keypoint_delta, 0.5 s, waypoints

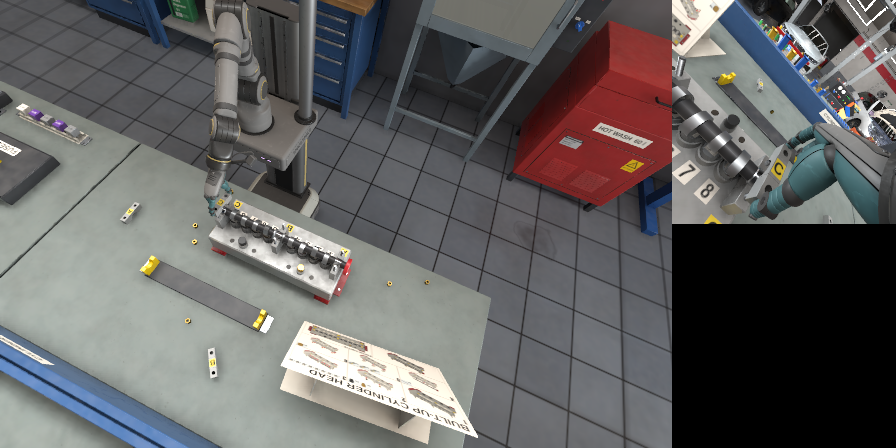R -254 807 495, 0 100 0, -41 0 -91, 50, tips 13 -4 105, 13 80 105, 6 37 53. Base. Camera 990, 9 87 48, 99 -10 0

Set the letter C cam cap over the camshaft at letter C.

R500513500494500487506500514t500513502i501488501m500500500 B500500500
